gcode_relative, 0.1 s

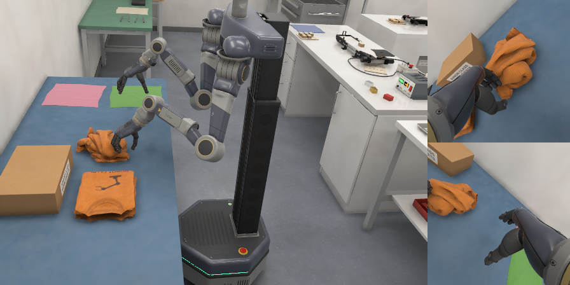R 453 -126 992, 0 0 -100, 100 0 0, 96, tips 15 -12 123, 21 106 124, 4 106 125, -13 107 122, -28 104 102. L 480 129 853, 0 0 -100, -100 0 0, 38, tips 15 -21 124, 21 -73 125, 4 -75 125, -12 -74 122, -28 -76 109. Base. Camera 384 1517 1727, -16 -84 -52, -99 15 7

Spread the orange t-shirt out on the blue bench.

T2 G91 G1 X0.0 Y0.0 Z0.0 A0.0 B0.0 C0.0 S43.4
